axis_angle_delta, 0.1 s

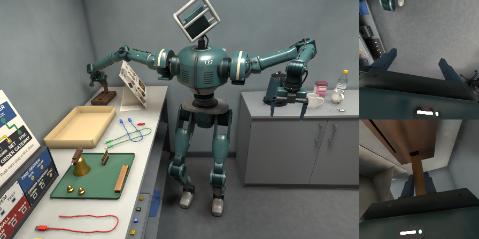R -149 -823 118, -64 -11 -76, 16 -99 0, 25. L 295 454 236, 0 0 -100, 0 100 0, 110. Base. Camera 1318 325 750, -82 -30 -49, -32 95 -4

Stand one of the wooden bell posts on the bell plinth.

right position: 0.0 -0.1 -0.2; rotation: -0.48 -0.68 0.56 0.1; gripper: 0.0
left position: 0.0 0.0 0.0
base: 0.0 0.0 0.0
